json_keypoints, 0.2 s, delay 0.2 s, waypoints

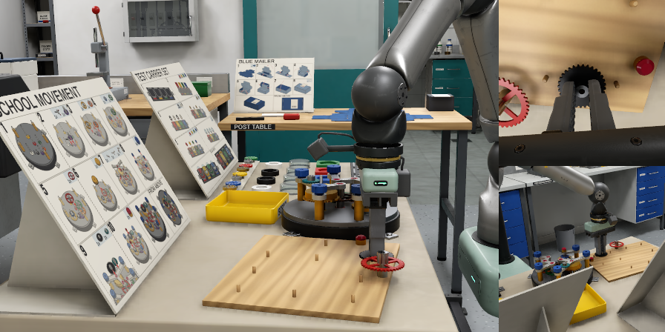R 342 403 25, 0 0 -100, 0 -100 0, 13. Base. Camera 410 1383 337, 12 -97 -19, -99 -12 -2
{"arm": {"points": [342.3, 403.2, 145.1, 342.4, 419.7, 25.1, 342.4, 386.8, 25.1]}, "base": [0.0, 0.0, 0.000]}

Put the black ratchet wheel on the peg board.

{"arm": {"points": [342.3, 403.2, 144.7, 342.3, 427.1, 24.7, 342.3, 379.3, 24.7]}, "base": [0.0, -0.4, 0.000]}
